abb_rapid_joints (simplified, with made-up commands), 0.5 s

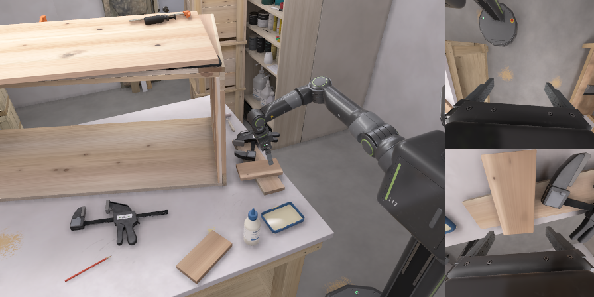R joints -19 95 91 -83 88 8, 295 -611 1028, -27 5 -96, -20 -98 1, 110. L joints 12 147 130 145 -69 25, 310 320 1285, 0 0 -100, 0 100 0, 110. Torso joints 792. Camera 928 413 1998, -30 -73 -62, -92 39 -2
T_ROB_R: MoveAbsJ [-18.6,94.5,91.4,-83.2,87.6,7.9], v10, fine, tool0;
T_ROB_R: g_MoveTo 110.0;
T_ROB_L: MoveAbsJ [12.4,146.5,129.8,145.0,-68.6,25.2], v10, fine, tool0;
T_ROB_L: g_MoveTo 110.0;
Set_torso [792.5];

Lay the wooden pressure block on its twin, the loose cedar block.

T_ROB_R: MoveAbsJ [-19.5,95.8,93.1,-81.9,85.6,9.6], v20, fine, tool0;
